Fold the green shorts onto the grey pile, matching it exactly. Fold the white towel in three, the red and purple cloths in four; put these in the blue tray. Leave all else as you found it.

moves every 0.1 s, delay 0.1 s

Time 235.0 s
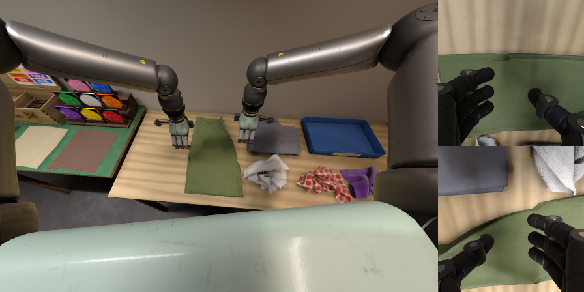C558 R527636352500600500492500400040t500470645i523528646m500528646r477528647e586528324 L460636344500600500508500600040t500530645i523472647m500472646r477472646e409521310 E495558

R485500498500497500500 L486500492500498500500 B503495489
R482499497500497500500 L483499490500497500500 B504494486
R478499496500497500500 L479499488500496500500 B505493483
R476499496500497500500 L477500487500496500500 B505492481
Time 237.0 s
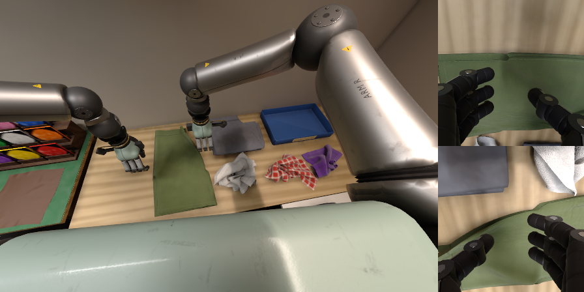C558 R482636341501600500517500402040t500470645i523528646m500528646r477528647e547530328 L418636318500600500483500599040t500530645i523472647m500472646r477472646e371523278 E495558

hold
hold
hold
R497512494t500499500i500501500m500501500r500501500 L503511501t500501500i500499500m500499500r500499500e499515506
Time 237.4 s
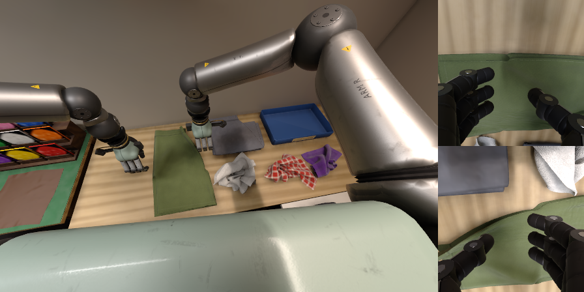C558 R482636342500600500517500402040t500470645i523528646m500528646r477528647e547530328 L418636318500600500483500599040t500530645i523472647m500472646r477472646e371523279 E495558

R492524488t500495500i500505500m500505500r500505500 L505523503t500505500i500495500m500495500r500495500e499528511
R489529486t500493500i500507500m500507500r500507500 L505529503t500507500i500493500m500493500r500493500e499532511
R490528486 L505528504e499532509
R491528485 L505527503e502532509
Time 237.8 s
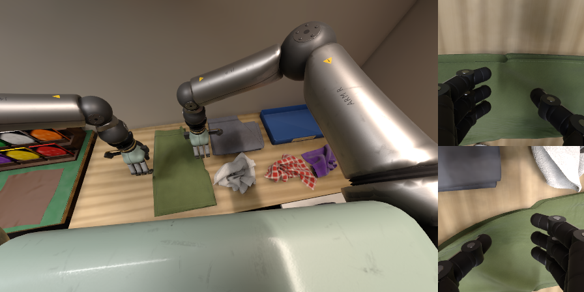C558 R478648336501600500517500402050t500465645i523533646m500533646r477534647e541538328 L420648319500600500483500599051t500535645i523466647m500466646r477467646e370536283 E495558

R491527486 L506527503e503532508
R490528486 L506527503e502530506
R491527487 L505526503
R495523491 L504522501
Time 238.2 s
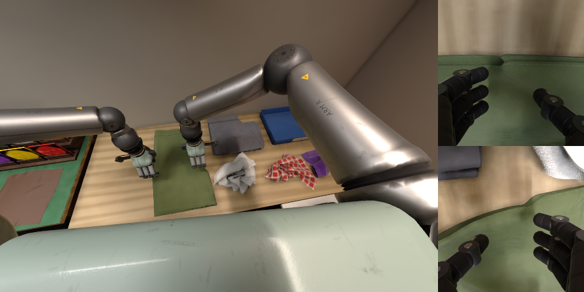C558 R474660331501600500517500402053t500464645i523535646m500535646r477535647e535547327 L422660321500600500483500599053t500536645i523465647m500465646r477465646e372548286 E495558

R499518496 L502518500
R501516499 L501515499
R501516500 L501516499
R501516499 L501516499
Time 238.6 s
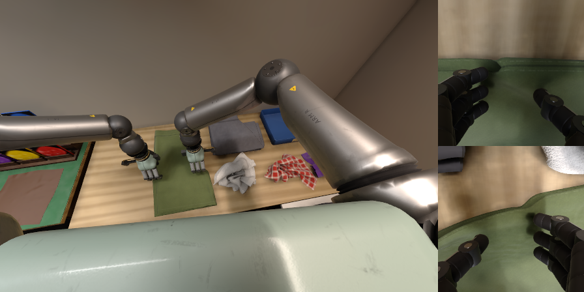C558 R473668330500600500517500402053t500464645i523535646m500535646r477535647e533553327 L422668321500600500483500599054t500536645i523465647m500465646r477465646e373552288 E495558

R501514499 L501515499
R501509499 L501508499
hold
hold
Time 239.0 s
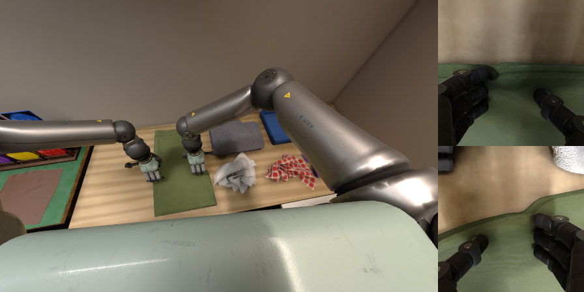C558 R473672330500600500517500402053t500464645i523535646m500535646r477535647e532556326 L422672321500600500483500599054t500536645i523465647m500465646r477465646e374554288 E495558

hold
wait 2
R502499500 L502499500
hold
R502499499
